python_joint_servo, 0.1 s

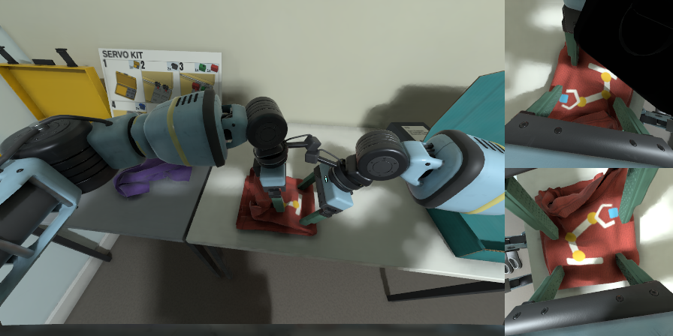R joints 113 53 -84 121 89 -66 -16, 459 -137 24, 5 43 -90, 99 -13 0, 95. L joints 121 10 -87 93 90 -78 -15, 480 -74 52, -3 -26 -97, -99 13 -1, 95. Torso joints 274. Base. Head 0 49. Camera 231 0 422, 66 0 -75, 0 -100 0
right.servo_j([1.970, 0.926, -1.475, 2.118, 1.545, -1.144, -0.286])
right.gripper.move(0.095)
left.servo_j([2.117, 0.174, -1.513, 1.623, 1.565, -1.366, -0.263])
left.gripper.move(0.095)
torso.move(0.274)
base.move(0.000, 0.000, 0.000)
head.move(0.000, 0.850)

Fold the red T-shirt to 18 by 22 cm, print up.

right.servo_j([1.966, 0.924, -1.479, 2.110, 1.547, -1.146, -0.288])
left.servo_j([2.111, 0.173, -1.516, 1.618, 1.560, -1.362, -0.267])
